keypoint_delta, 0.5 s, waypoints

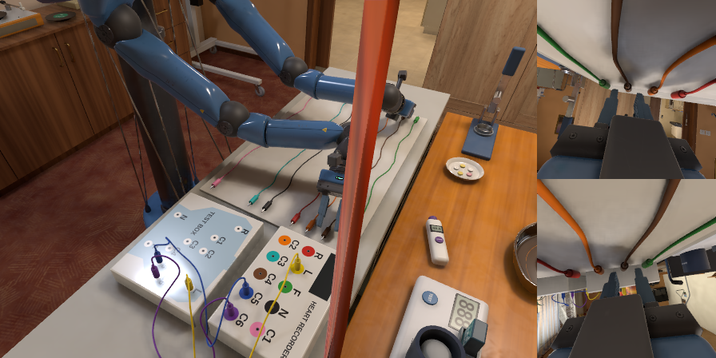R 133 638 564, -29 57 -77, 93 0 -35, 30. L 455 637 1070, 55 57 61, -74 0 68, 31. Base. Camera 677, -1 66 75, 100 1 0

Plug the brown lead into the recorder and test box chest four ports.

R500513500500501500500500500 L500513501501502499501501499 B500500500
